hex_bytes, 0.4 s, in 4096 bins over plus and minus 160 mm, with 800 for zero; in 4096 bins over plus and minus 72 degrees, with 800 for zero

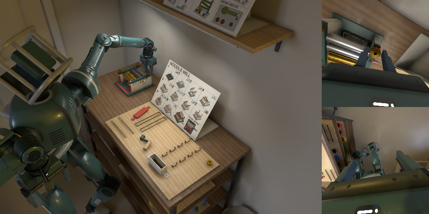R -358 740 444, 0 100 0, -62 0 -79, 110. L -86 938 1445, -1 100 0, 74 0 -67, 36. Base. Camera 1854, 0 65 76, 100 0 0

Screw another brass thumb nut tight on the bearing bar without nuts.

8008008008008008000008017FB8028058062B4AD2800800800
